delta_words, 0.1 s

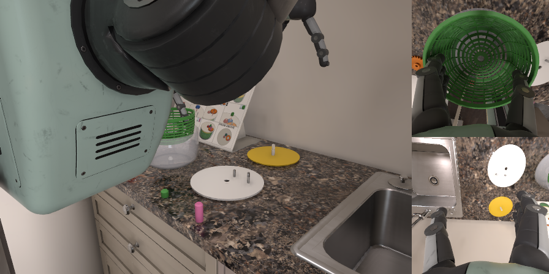R 196 38 689, 0 100 0, -77 0 63, 126, tips 0 -75 145, 23 74 147, 0 74 147, -23 74 147. L -129 230 928, 0 100 1, 83 0 -56, 126, tips 0 73 146, 23 -72 148, 0 -74 147, -23 -71 148. Base. Camera 386, -1 31 95, 100 2 0

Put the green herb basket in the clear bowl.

R right 0 tipaway 0 L left 1 down 40 tipaway 0t500514493i500489495m500500500r500486494 B500500500
